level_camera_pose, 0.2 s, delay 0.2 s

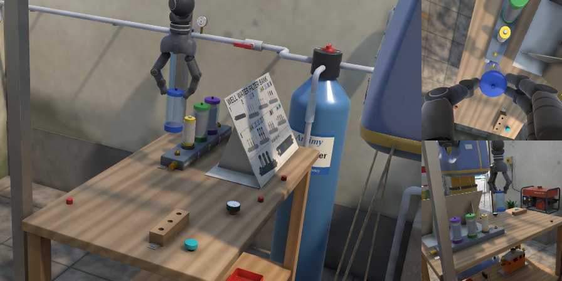R -67 527 1839, -1 100 0, 99 1 -13, 49, tips 0 -35 176, 15 36 178, -15 36 178. Base. Camera 798, 3 35 94, 100 -8 0
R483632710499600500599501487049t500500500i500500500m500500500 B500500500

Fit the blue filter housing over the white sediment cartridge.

R490626726500600500599500513034t500517496i500486497m500486497
